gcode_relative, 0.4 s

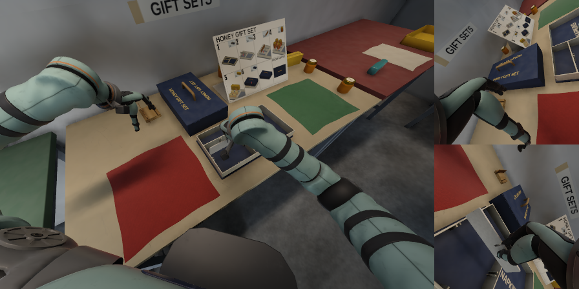R 481 58 95, 18 -18 -97, 71 70 1, 0, tips 13 33 104, 18 42 105, 3 44 104. L 446 341 184, 0 0 -100, -100 0 0, 81, tips 13 10 103, 18 -89 104, 3 -90 105. Base. Camera 163 21 509, 56 16 -82, 22 -97 -4

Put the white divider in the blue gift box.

M100 (base) 1.2 6.9 -2.2
